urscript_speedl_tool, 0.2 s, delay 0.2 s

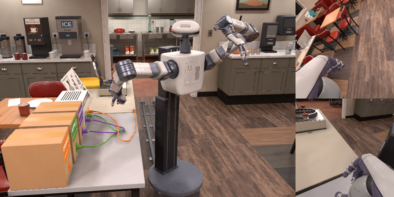R -235 637 1709, -41 85 32, 62 0 78, 21, tips 15 21 124, 15 72 126, 6 43 74, -10 40 66, -22 39 60. L 513 265 1487, 0 100 0, -63 0 78, 96, tips 15 12 123, 21 -106 124, 4 -106 125, -13 -107 122, -28 -104 102. Base. Camera 739, 0 33 94, 100 0 0

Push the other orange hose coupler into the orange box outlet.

speedl(in_tool([-0.024, 0.145, -0.005, -0.34, -0.06, 0.60]), a=5) # right
rq_move(199) # right
set_thumb([0.000, 0.000, 0.000]) # right
set_index([0.000, 0.000, 0.000]) # right
set_middle([0.000, 0.000, 0.000]) # right
set_ring([0.000, 0.000, 0.000]) # right
set_little([0.000, 0.000, 0.000]) # right
speedl(in_tool([0.000, 0.000, 0.000, 0.00, 0.00, 0.00]), a=5) # left
rq_move(0) # left
set_thumb([0.000, 0.000, 0.000]) # left
set_index([0.000, 0.000, 0.000]) # left
set_middle([0.000, 0.000, 0.000]) # left
set_ring([0.000, 0.000, 0.000]) # left
set_little([0.000, 0.000, 0.000]) # left
set_base([0.000, 0.000, 0.00])
